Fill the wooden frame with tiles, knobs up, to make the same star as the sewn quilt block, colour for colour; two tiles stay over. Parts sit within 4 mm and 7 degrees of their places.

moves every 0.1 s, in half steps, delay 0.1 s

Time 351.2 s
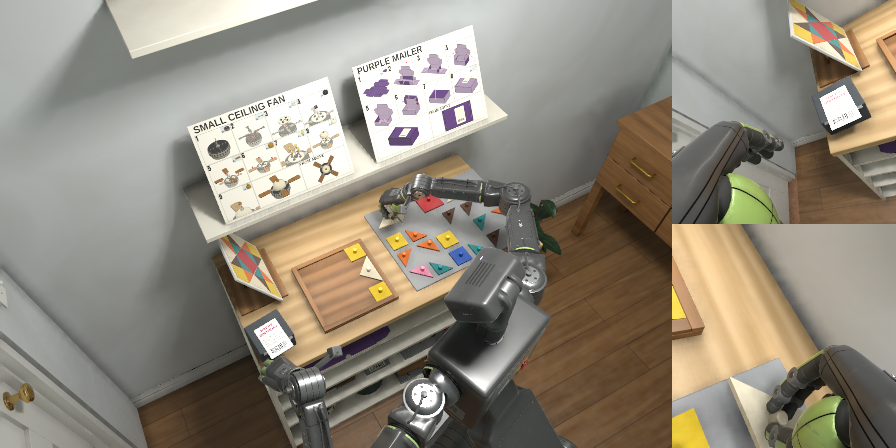C552 R528877556500600500415500553007t515534624i524555625m507557625r490541561l479540556e620820522 L457818379500600500572500431096t515512623i521394624m504394625r487393622l472396602e489813301

R423478439500532500500
R412488430500536500500e410486499
R409492425500540500500t500506499r500500499l500501499
R407496424502542501500t500507498m499496498r500501498l500501498
R407498424502542501500i499498499
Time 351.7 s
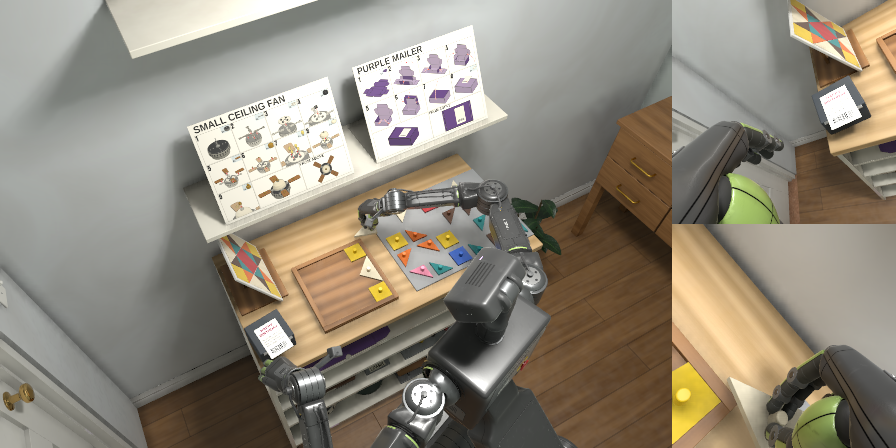C552 R508873540500600499433501575007t515534624i524555625m507557625r490541561l478540555e602818521 L457818379500600500572500431096t515512623i521394624m504394625r487393622l472396602e489813301

R412502428500540500500
R417502431500538500500t500505499e382498447
R426504438502534501500i500498500
R439506448502528501500t500504499
R456514462500520500500
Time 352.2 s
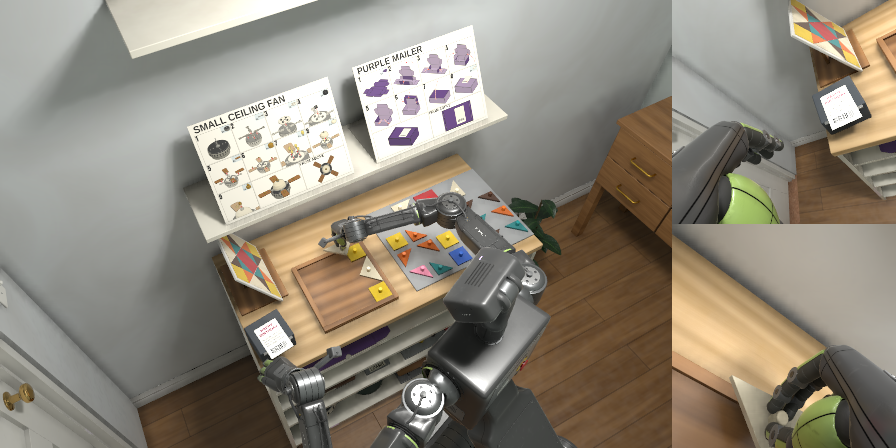C552 R483874520500600500467500594007t515534624i524555625m506556625r490542559l478541554e566819506 L456818378500600500572500431096t515512623i521394624m504394625r487393622l472396602e489813301

R471514475500514500500t500505499r499499501l501500501
R487508487
R498500496
hold
R503498500
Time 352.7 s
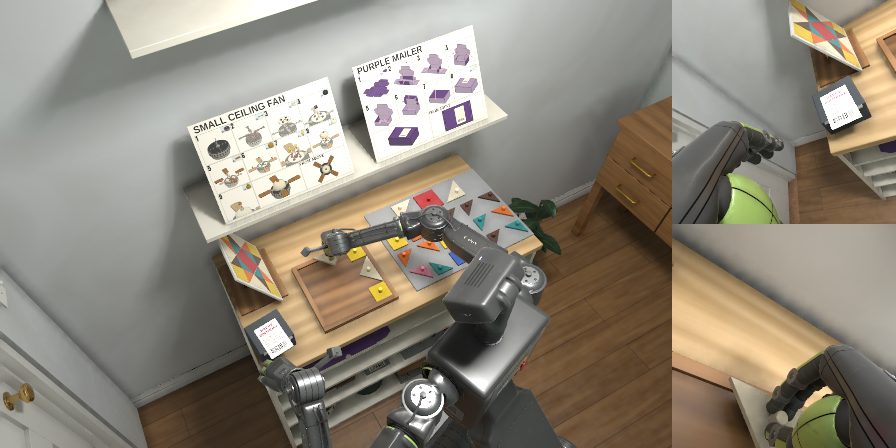C552 R477877515500600500475500597007t515534625i524554625m506556625r490541560l479541555e560821501 L456818379500600500572500431096t515512623i521394624m504394625r487393622l472396602e489813301

hold
hold
R503512500500494503500
R503524500500488503500
R504526501500490503500
R504520501
